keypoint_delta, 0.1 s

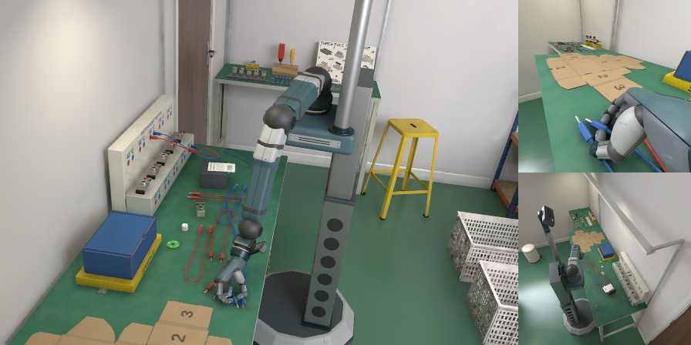R 4 1027 1081, 27 81 -52, -89 1 -46, 7, tips 17 26 106, 20 51 108, 6 43 74. Base. Camera 1824, 4 47 88, 100 -8 0

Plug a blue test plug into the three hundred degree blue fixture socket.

R499503501493500496504499503t501515495i502488491m500500497 B500500500
